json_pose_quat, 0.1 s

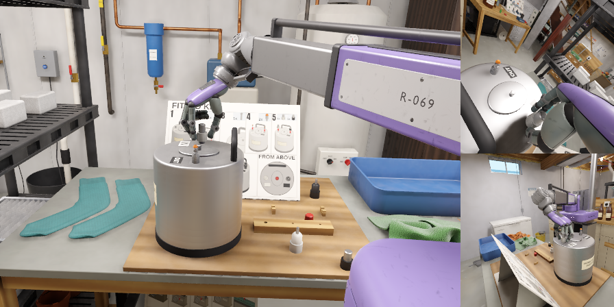R 620 456 251, 0 0 -100, -38 93 0, 27, tips 15 26 122, 24 69 123, 6 69 123, -9 32 79, -18 32 70. Base. Camera -218 324 490, 94 7 -32, 8 -100 3
{"arm": {"position": [0.620, 0.456, 0.251], "rotation": [0.002, 0.192, -0.981, 0.000], "gripper": 0.027, "thumb": [0.015, 0.026, 0.122], "index": [0.024, 0.069, 0.123], "middle": [0.006, 0.069, 0.123], "ring": [-0.009, 0.032, 0.079], "little": [-0.018, 0.032, 0.070]}, "base": [0.000, 0.000, 0.000]}

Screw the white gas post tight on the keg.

{"arm": {"rotation": [0.003, 0.191, -0.982, 0.001], "gripper": 0.018, "thumb": [0.015, 0.030, 0.122], "index": [0.024, 0.061, 0.122], "middle": [0.006, 0.063, 0.122], "ring": [-0.009, 0.032, 0.078]}}
